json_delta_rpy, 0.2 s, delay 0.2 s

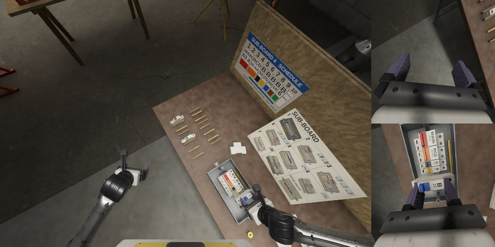R 133 -281 156, 35 20 -92, 50 -87 0, 45. L 264 233 174, 42 -6 -90, -13 -99 0, 94. Base. Head 0 69. Camera 216 0 891, 36 0 -93, 0 -100 0

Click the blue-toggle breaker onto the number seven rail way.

{"right": {"position": {"x": 1.1, "y": -0.2, "z": -25.6}, "rotation": {"roll": 0.5, "pitch": 0.0, "yaw": 0.0}, "grip": 0.31}}
